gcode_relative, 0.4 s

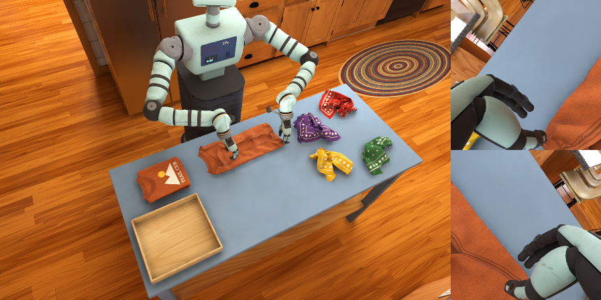R 511 -130 919, -14 -3 -99, 97 19 -15, 28, tips 13 19 104, 18 60 105, 3 59 105. L 533 145 913, -9 -2 -100, -98 17 9, 28, tips 13 -19 104, 17 -60 105, 3 -60 105. Base. Camera 1202 -522 2098, -50 27 -82, 43 90 3

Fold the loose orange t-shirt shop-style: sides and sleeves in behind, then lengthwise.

T1 G91 G1 X18.3 Y-44.1 Z-0.1 A0.1 B-0.1 C-7.9 S28.1
T2 G91 G1 X2.3 Y-3.9 Z-1.3 A1.1 B1.9 C7.1 S28.4
